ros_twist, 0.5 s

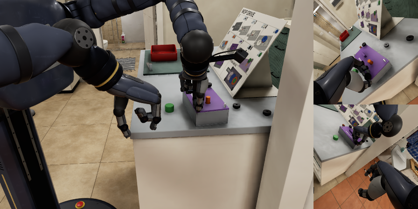R 453 -107 1006, 0 0 -100, 69 72 0, 27, tips 15 17 124, 15 75 125, 6 43 74, -10 41 66, -21 39 59. L 522 141 951, 0 0 -100, 26 -97 0, 17, tips 15 -30 125, 25 -63 126, 6 -62 126, -10 -43 56, -22 -42 51. Base. Camera 655 -511 1286, -33 83 -45, 93 35 -4

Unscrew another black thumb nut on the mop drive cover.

right_twist: {linear: {x: 0.000, y: 0.000, z: 0.000}, angular: {x: 0.00, y: 0.00, z: 0.00}}
right_gripper: {position: 0.027}
right_thumb: {thumb_x: 0.000, thumb_y: 0.000, thumb_z: 0.000}
right_index: {index_x: 0.000, index_y: 0.000, index_z: 0.000}
right_middle: {middle_x: 0.000, middle_y: 0.000, middle_z: 0.000}
right_ring: {ring_x: 0.000, ring_y: 0.000, ring_z: 0.000}
right_little: {little_x: 0.000, little_y: 0.000, little_z: 0.000}
left_twist: {linear: {x: 0.000, y: 0.002, z: 0.000}, angular: {x: 0.00, y: 0.00, z: -1.47}}
left_gripper: {position: 0.033}
left_thumb: {thumb_x: 0.001, thumb_y: 0.015, thumb_z: 0.000}
left_index: {index_x: 0.000, index_y: -0.018, index_z: 0.000}
left_middle: {middle_x: 0.000, middle_y: -0.018, middle_z: 0.000}
left_ring: {ring_x: 0.001, ring_y: 0.004, ring_z: 0.008}
left_little: {little_x: 0.000, little_y: 0.003, little_z: 0.007}
cmd_vel: {linear: {x: 0.000, y: 0.000}, angular: {z: 0.000}}
